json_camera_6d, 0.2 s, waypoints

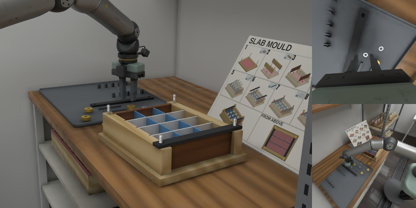R -97 -27 1349, -1 96 29, 81 18 -55, 34. Base. Camera 400, 2 -96 -29
{"arm": {"position": [-0.097, -0.027, 1.349], "rotation": [0.580, -0.227, 0.782, 0.814, 0.179, -0.552], "gripper": 0.034}, "base": [0.000, 0.000, 0.000]}

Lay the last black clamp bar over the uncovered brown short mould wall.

{"arm": {"position": [-0.106, -0.044, 1.362], "rotation": [0.743, -0.183, 0.644, 0.670, 0.223, -0.708], "gripper": 0.034}, "base": [0.000, 0.000, 0.000]}
